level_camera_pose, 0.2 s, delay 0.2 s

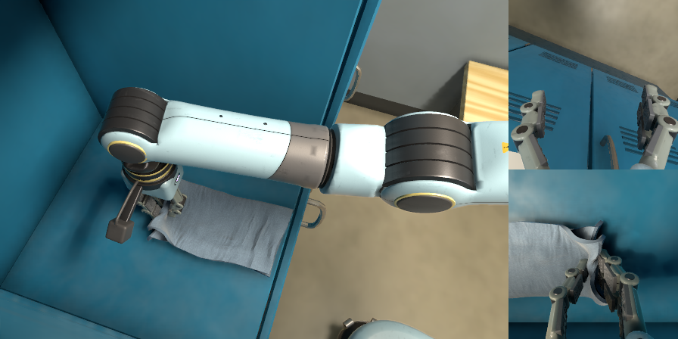R -121 607 239, -1 100 -3, -96 0 28, 8. L 53 758 -348, 0 100 0, 4 0 -100, 104. Camera 1636, 3 89 46, 100 -3 0
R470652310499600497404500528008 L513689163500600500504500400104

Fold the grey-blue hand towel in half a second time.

R464650311478597506406478524004
